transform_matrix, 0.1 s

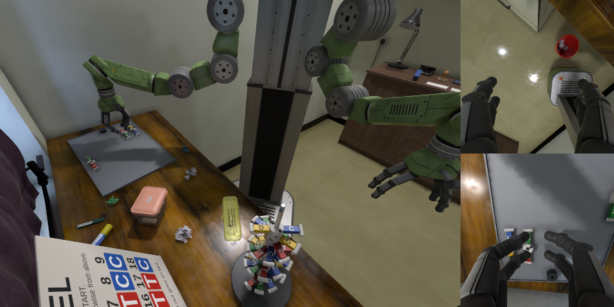R 202 -646 72, 0 1 -100, 89 -45 -1, 23, tips 18 -19 147, 18 19 146, -18 19 146, -18 -20 147. L 358 389 157, 0 0 -100, 0 -100 0, 126, tips 18 74 147, 18 -74 147, -18 -74 147, -18 74 147. Base. Camera 840 27 579, -76 -19 -63, -27 96 3
right matrix: 0.453 0.892 0.000 0.202 0.892 -0.453 0.013 -0.646 0.011 -0.005 -1.000 0.072; gripper: 0.023; thumb: 0.018 -0.019 0.147; index: 0.018 0.019 0.146; middle: -0.018 0.019 0.146; ring: -0.018 -0.020 0.147
left matrix: 1.000 0.000 -0.002 0.358 0.000 -1.000 -0.001 0.389 -0.002 0.001 -1.000 0.157; gripper: 0.126; thumb: 0.018 0.074 0.147; index: 0.018 -0.074 0.147; middle: -0.018 -0.074 0.147; ring: -0.018 0.074 0.147
base: 0.000 0.000 0.000

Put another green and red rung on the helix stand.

right matrix: 0.472 0.882 -0.004 0.176 0.882 -0.472 0.007 -0.661 0.004 -0.007 -1.000 0.060; index: 0.018 0.020 0.147
left matrix: 1.000 0.000 -0.002 0.358 0.000 -1.000 0.000 0.388 -0.002 0.000 -1.000 0.157
